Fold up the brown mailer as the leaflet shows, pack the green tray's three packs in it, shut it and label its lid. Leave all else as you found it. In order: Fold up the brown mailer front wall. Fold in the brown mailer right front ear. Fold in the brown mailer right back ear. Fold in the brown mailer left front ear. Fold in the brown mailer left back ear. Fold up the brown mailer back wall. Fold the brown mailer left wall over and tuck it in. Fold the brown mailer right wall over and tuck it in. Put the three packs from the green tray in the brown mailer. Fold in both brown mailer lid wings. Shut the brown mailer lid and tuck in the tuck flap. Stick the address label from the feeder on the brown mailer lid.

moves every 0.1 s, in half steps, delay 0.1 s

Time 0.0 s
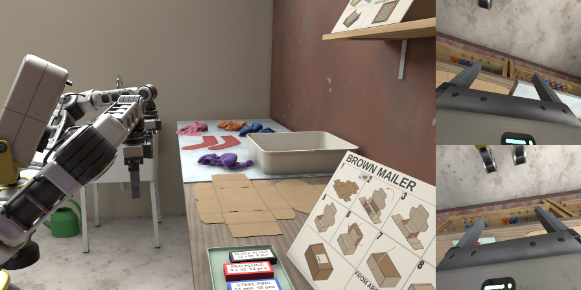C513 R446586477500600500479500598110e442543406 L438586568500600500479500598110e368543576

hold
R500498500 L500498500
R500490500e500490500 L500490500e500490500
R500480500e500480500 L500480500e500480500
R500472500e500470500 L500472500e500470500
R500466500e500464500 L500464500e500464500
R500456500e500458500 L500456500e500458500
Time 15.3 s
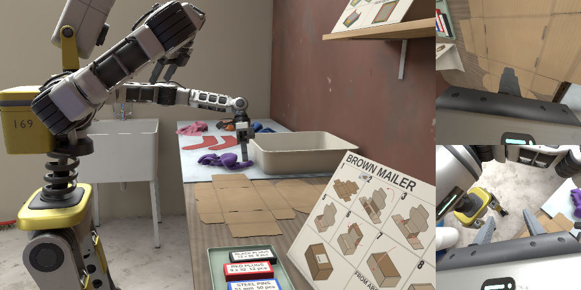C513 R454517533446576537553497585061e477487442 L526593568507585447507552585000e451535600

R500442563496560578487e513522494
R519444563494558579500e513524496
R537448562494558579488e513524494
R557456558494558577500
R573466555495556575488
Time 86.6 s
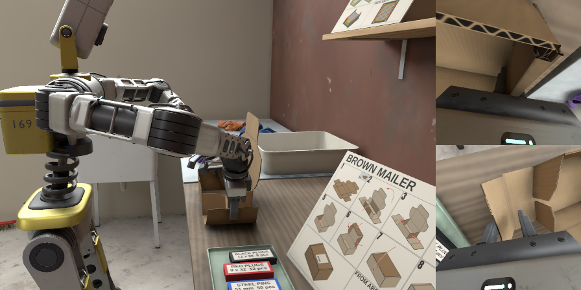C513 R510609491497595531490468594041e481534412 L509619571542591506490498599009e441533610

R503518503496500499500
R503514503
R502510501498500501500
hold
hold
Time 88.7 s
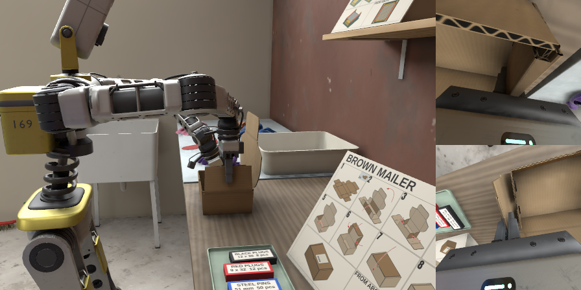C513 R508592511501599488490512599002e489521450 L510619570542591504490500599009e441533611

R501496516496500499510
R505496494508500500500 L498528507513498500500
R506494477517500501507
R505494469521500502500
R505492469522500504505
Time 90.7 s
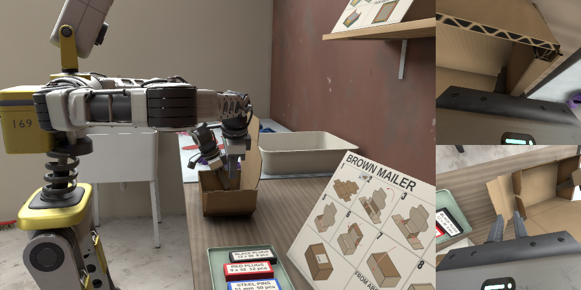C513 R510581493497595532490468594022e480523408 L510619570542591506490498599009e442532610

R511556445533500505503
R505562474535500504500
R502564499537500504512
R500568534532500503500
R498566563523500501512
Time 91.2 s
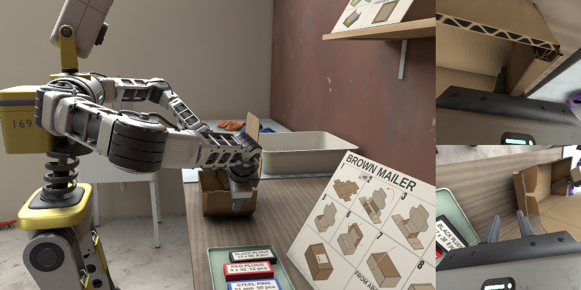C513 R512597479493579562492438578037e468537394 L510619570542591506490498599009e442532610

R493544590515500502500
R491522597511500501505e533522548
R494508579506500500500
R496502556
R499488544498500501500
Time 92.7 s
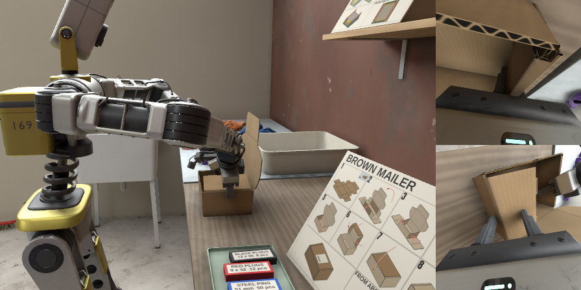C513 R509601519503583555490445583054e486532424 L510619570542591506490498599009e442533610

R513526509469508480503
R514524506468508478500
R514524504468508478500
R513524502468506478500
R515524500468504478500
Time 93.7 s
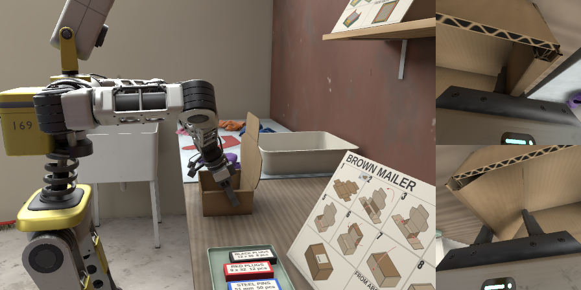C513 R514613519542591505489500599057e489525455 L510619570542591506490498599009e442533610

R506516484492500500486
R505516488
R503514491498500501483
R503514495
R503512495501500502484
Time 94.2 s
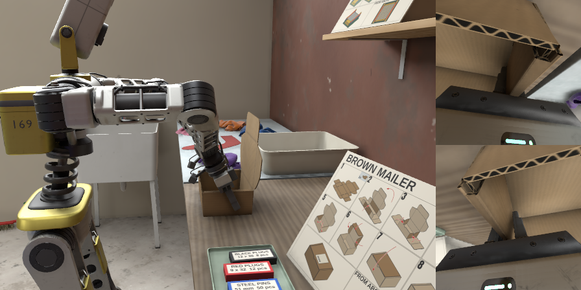C513 R515616515543590501489504599016e489526456 L510619570542591506490498599009e442533610

R503508495
R501508498496502501500
hold
hold
R503518497494502500508
R503530497
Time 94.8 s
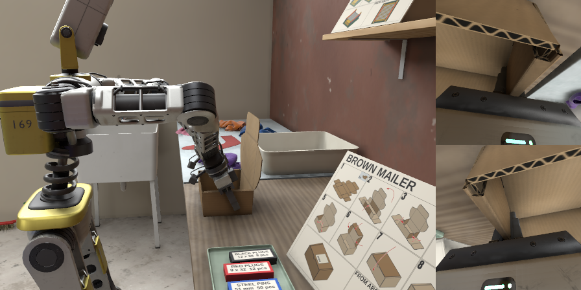C513 R515616515543590503489502599009e489526454 L510619570542591506490498599009e442533610

R503540497
R501540498494500502508
R501544498
R504546499
R504550499
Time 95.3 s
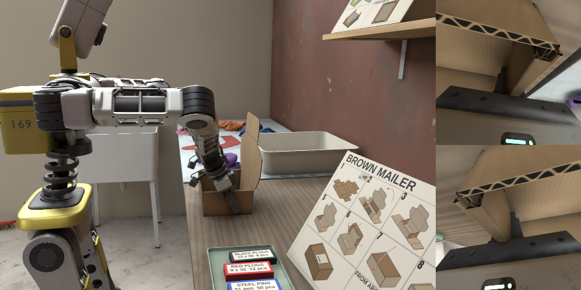C513 R515619515542591502489503599011e489529455 L510619570542591506490498599009e442533610

R506552498
hold
R507506502500500500500 L507506502501500502500
hold
L505506503500500500500
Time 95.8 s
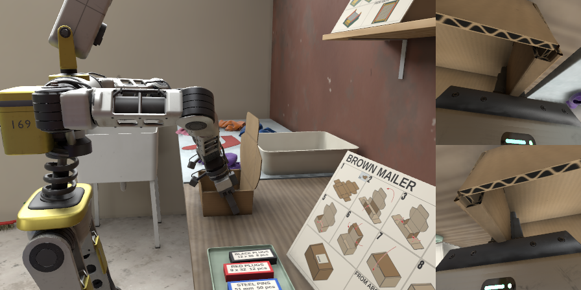C513 R515619515538592502489502599011e489529454 L510619570541591505490499599009e442533610

hold
hold
R499502496499500496520 L495504497502500499521
R496492493498500501500 L491494497501500502500
R488460493499500511500 L482466497498500515500
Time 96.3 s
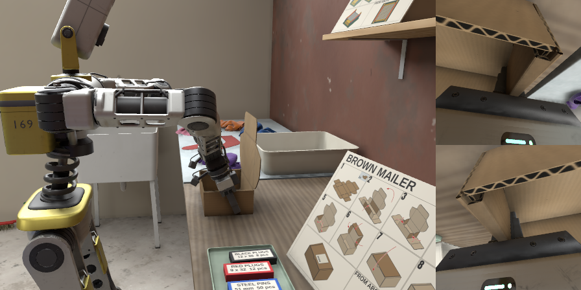C513 R515619515539592502489502599014e489529454 L510619570541591505489499599016e442533610

R479426500501500523500e501454475 L480432496496500528500
R473408500500500527500e499446475 L475410493495500533500
R473414500497500526500e497452482 L473408493497500530500
R483448499499500517500 L480442498498500520500
R494482502 L494480500
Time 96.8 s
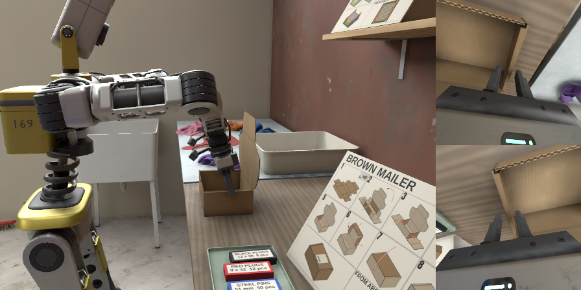C513 R510601514521598501489501599030e489518448 L504601569520598503489500599030e441522611

L500500500
hold
hold
hold
R499502498
R499502496 L499502498
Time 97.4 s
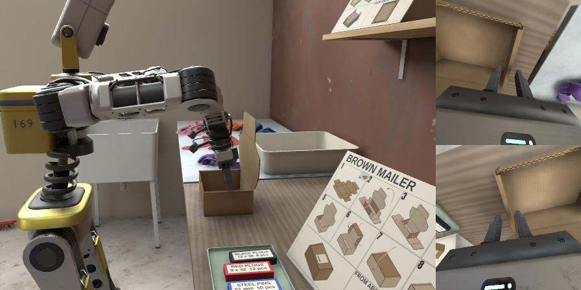C513 R509599515518598501489501599030e489517448 L503598569517598502489500599030e441521611

hold
R499500498
hold
hold
R507468467499500504506 L474486531492498500510
R512436430498498507513 L446470562481496499520
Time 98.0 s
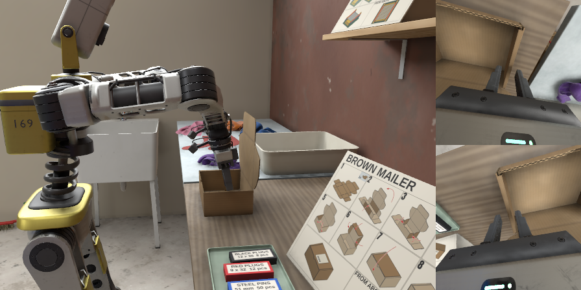C513 R509599514519598501489501599030e489517447 L503599569517598502489500599030e441521611

R515438404498498509500 L433464575477494499500
R517464390498498509507e479480402 L434466572475494501510
R523486382498498509500 L438466573475494501500
R523496380500498508507 L441468568477496501500
R521504381500498508500 L460482541487498500500
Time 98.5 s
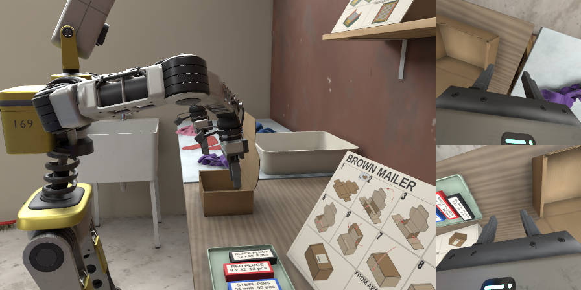C513 R514587489511599501487501599050e484511423 L487590587518597483484520597060e413522626

R523512382498498509503e464514423 L486494515
R523526382498498509500e466518435
R522536387498500509500e469520447
R517558403498500509500
R515572425498498507500
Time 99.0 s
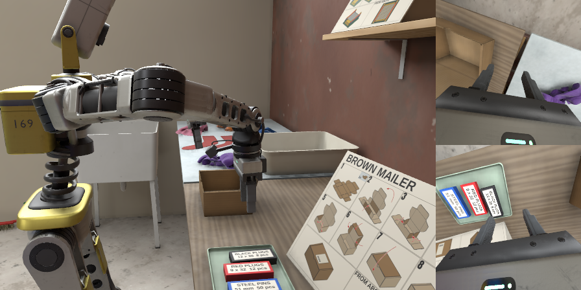C513 R520592457503600501486500599060e475516402 L482587592518596478484525595060e405523628

R508552456 L502502499
R504518484498500501500
hold
hold
hold
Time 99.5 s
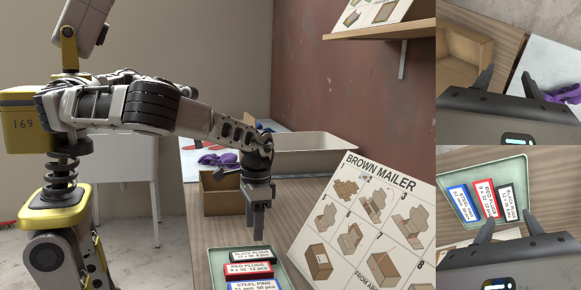C513 R522602446500600500485500599060e473521400 L482587592518596478484525595060e405523628

hold
R499498502
hold
hold
hold
R500522500500500500470
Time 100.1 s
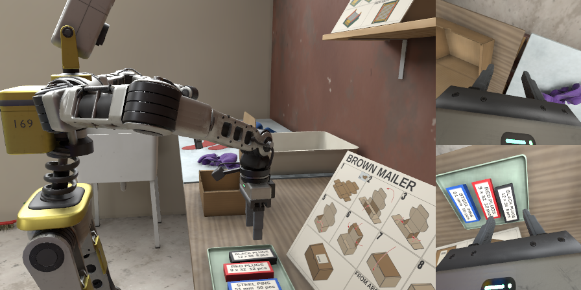C513 R521602447500600500485500599060e473521400 L482587592518596478484525595060e405523628

R500544500500500500460
R499556498500500500460
R500552500500500500469
R500546500
R500536500e507512508
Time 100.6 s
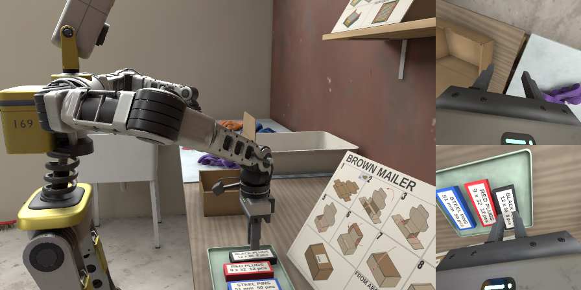C513 R521612447500600500485500599010e475526401 L482587592518596478484525595060e405523628

R500520506e507504508
R498506513e507498508
R496504516
R496500514
R497488509
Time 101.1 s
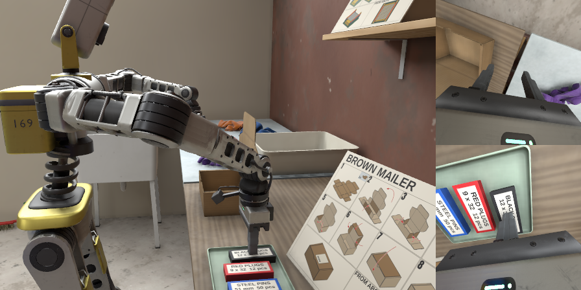C513 R521617449500600500485500599000e477527404 L482587592518596478484525595060e405523628

R499474504500500500528
R500464500
R499464498500500500540
R501464498500500500527
R499466498
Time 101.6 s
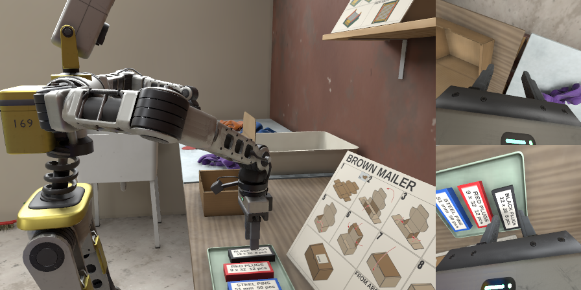C513 R521611450500600500485500599040e476524403 L482587592518596478484525595060e405523628

R500478500
hold
hold
hold
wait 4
R500526500
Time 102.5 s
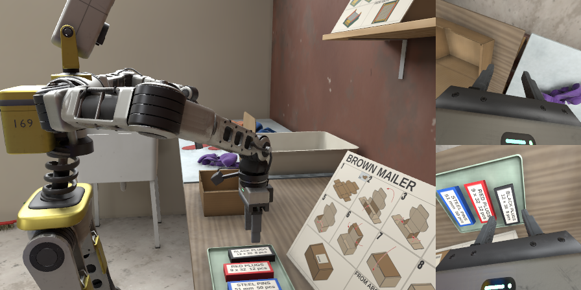C513 R521605450500600500485500599056e475523402 L482587592518596478484525595060e405523628

R500550500
R498560499e510522514
R500554500e510518514
R500542500e508516512
R500528500
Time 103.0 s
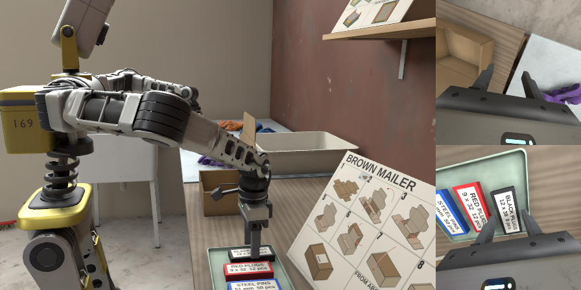C513 R521617450500600500485500599056e477527404 L482587592518596478484525595060e405523628

R500514500
hold
hold
R500498500500500500496
hold
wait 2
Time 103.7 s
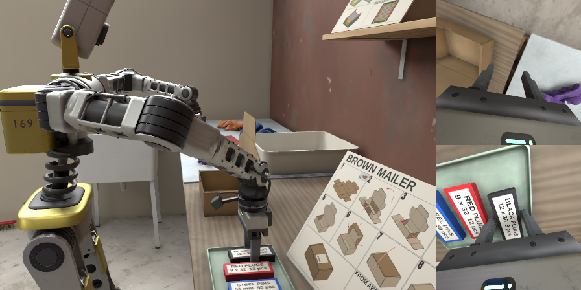C513 R521621450500600500485500599056e478529405 L482587592518596478484525595060e405523628

hold
hold
R500500500500500500496
hold
R500500500500500500496
hold
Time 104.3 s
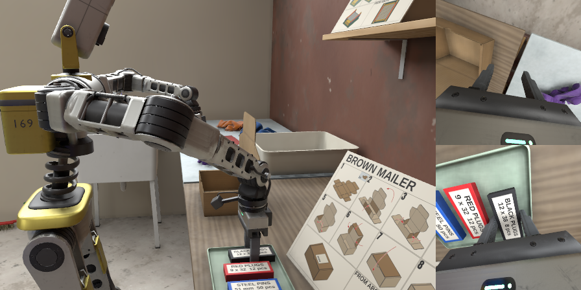C513 R521621450500600500485500599047e478529405 L482587592518596478484525595060e405523628

R500500500500500500496
hold
R500496500500500500496
R500478500
R501456498
R499448490
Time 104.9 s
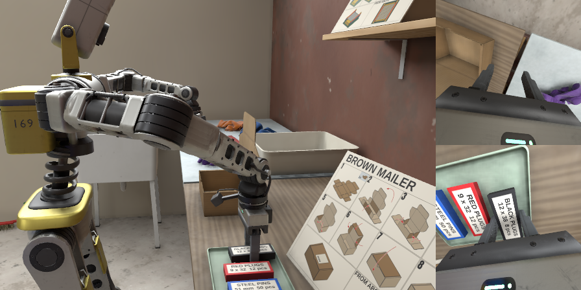C513 R521617450500600500485500599045e477528405 L482587592518596478484525595060e405523628

R495452485
R496472487
hold
hold
R501500502
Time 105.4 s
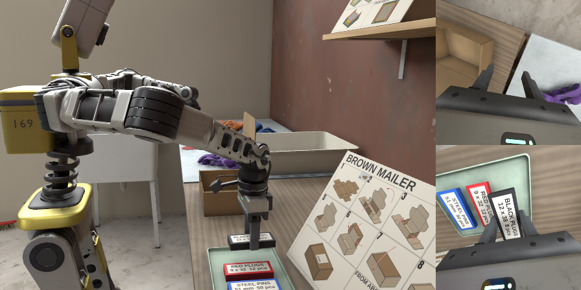C513 R520609447500600500485500599045e474524400 L482587592518596478484525595060e405523628

R499500496
R493502471500502500500
R490508445500506500500
R488514433500506500500e468504464
R488522439500506500500e472502471
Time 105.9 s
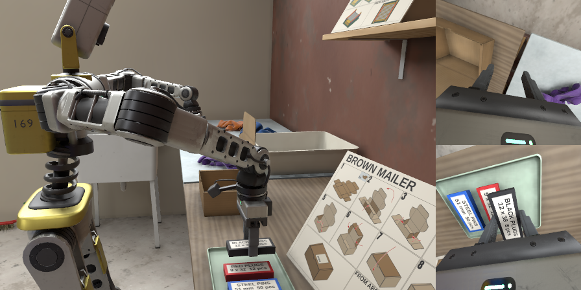C513 R519610439500600500488500599045e471525397 L482587592518596478484525595060e405523628

R493526462 Le500496500
R498526486
R499516498
R501506502500500500513
hold
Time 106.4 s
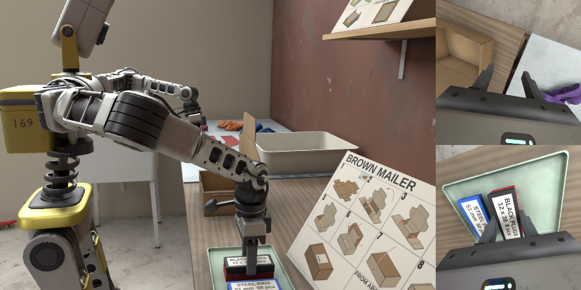C513 R518616432500600500490500599045e468526393 L482587592518596478484525595060e405523628

hold
hold
R498502501
R500512500
R500524500
R500524500
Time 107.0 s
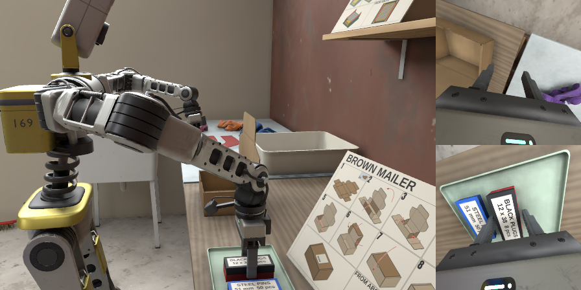C513 R517618433500600500490500599058e468526394 L482587592518596478484525595060e405523628

R500516500
hold
R500502500
R500500500500500500496
hold
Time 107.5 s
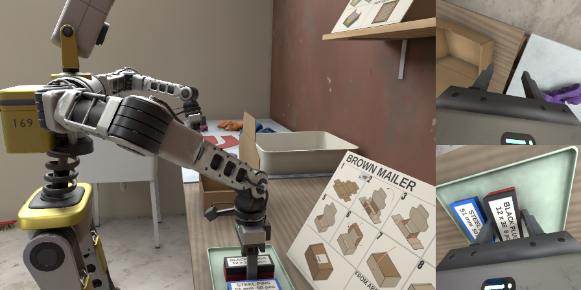C513 R517621433500600500490500599058e469528395 L482587592518596478484525595060e405523628

R500500500500500500496
hold
R500500500500500500496
hold
R500500500500500500496
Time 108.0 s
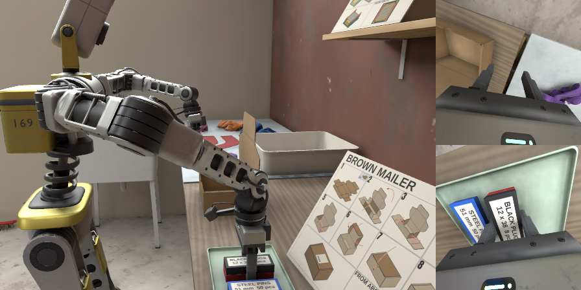C513 R517621433500600500490500599047e469528395 L482587592518596478484525595060e405523628

hold
R500496500500500500496
R500476500
R501456498
R501448489
R499452484
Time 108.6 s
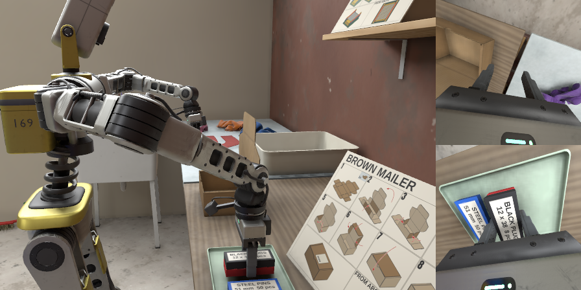C513 R518616432500600500490500599046e468526393 L482587592518596478484525595060e405523628

R500470487
hold
hold
hold
R503504470
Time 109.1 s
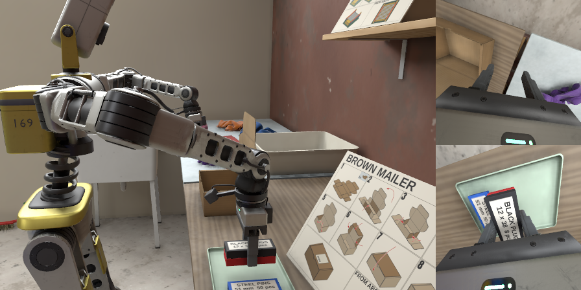C513 R518609430500600500490500599046e465524391 L482587592518596478484525595060e405523628

R507508439
R506514429
R505522440
R504526463
R502526487
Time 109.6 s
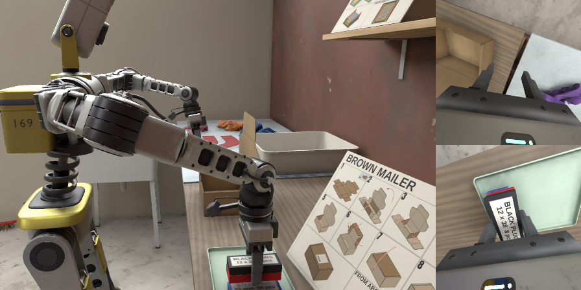C513 R519612417500600500490500599046e461526387 L482587592518596478484525595060e405523628

R502516499
R498506501500500500510
hold
R500498500
hold
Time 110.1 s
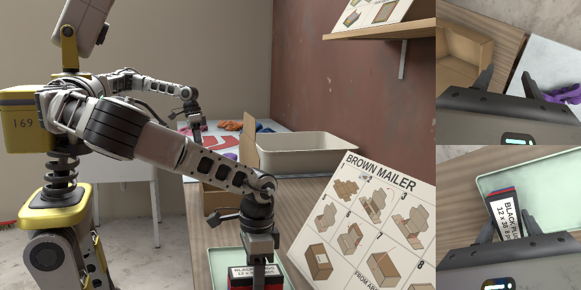C513 R519616415500600500490500599056e462528387 L482587592518596478484525595060e405523628

R501502502
R501514502e507498504
R500524500
R501522502
R499516502
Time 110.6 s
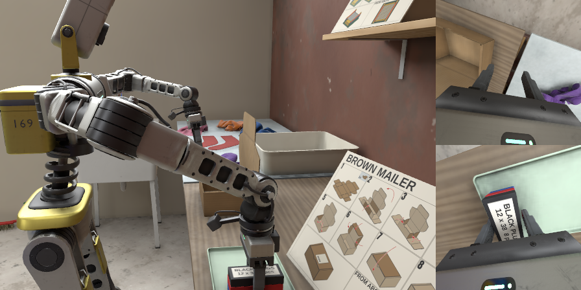C513 R519618416500600500490500599056e463528388 L482587592518596478484525595060e405523628

hold
R500502500500500500496
hold
hold
hold
R500500500500500500496
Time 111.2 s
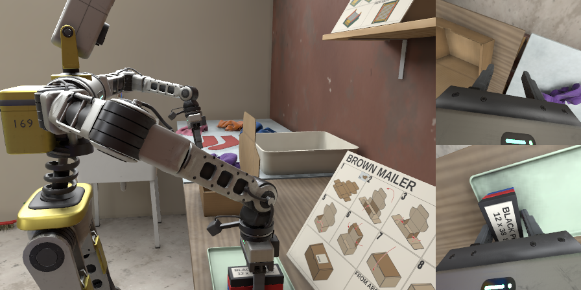C513 R519621416500600500490500599051e464528389 L482587592518596478484525595060e405523628

hold
R500500500500500500496
hold
R499492504
R495454526
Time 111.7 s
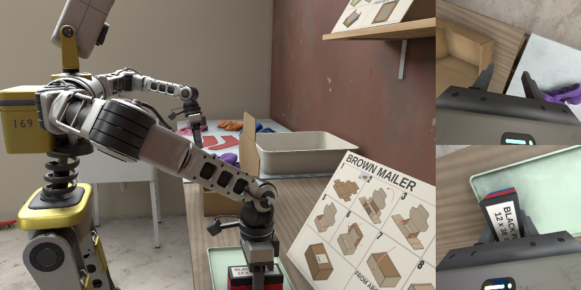C513 R519621416500600500490500599046e464528389 L482587592518596478484525595060e405523628

R489414555500500500496
R482408585
R477426605
R479442617
R478450621e542474544
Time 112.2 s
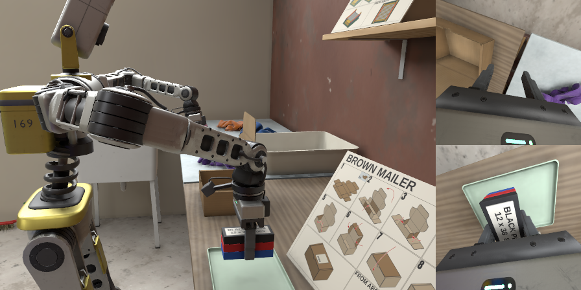C513 R515603433500600500490500599046e464523389 L482587592518596478484525595060e405523628

R476456622502500499500e548474555
R476462622e548476561
R477466626e552480574
R478468628502498501500e550480583
R480472627e547482593
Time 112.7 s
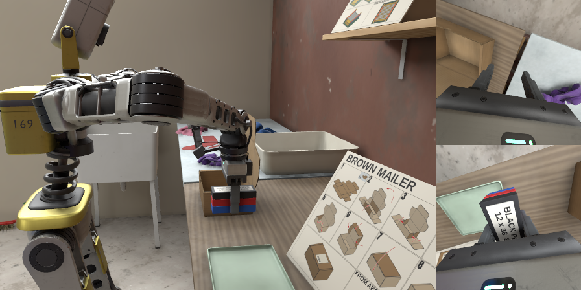C513 R509592466500600500490500599046e477517405 L482587592518596478484525595060e405523628

R480478627e543488600
R482482629e536492606
R485486630e528494613
R487492629500500500500e519502620
R491498630e510508624
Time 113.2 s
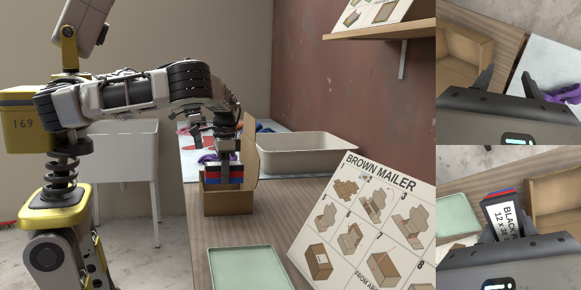C513 R504587501499600500489499599046e487513433 L482587592518596478484525595060e405523628

R497506630e500516625
R504520626e490528626
R509544614
R512560597499498498500
R510544555
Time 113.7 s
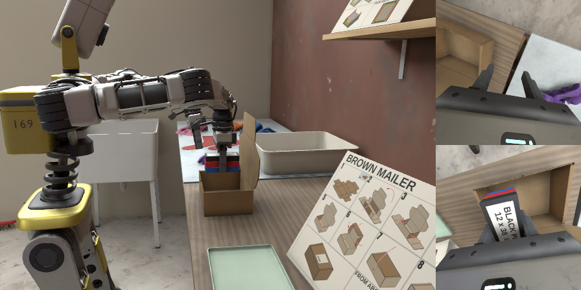C513 R504591535499600500489500599046e486520467 L482587592518596478484525595060e405523628

hold
R505500496
hold
hold
hold
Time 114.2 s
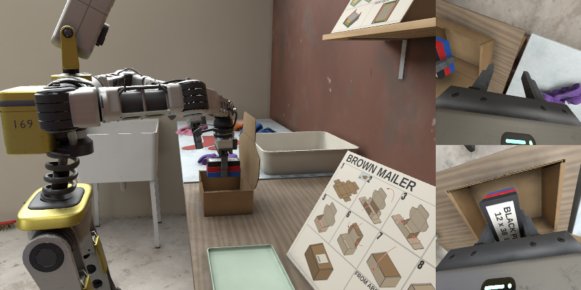C513 R505597542500600500488500599046e483525475 L482587592518596478484525595060e405523628

hold
R502498499
hold
hold
hold
R500538500
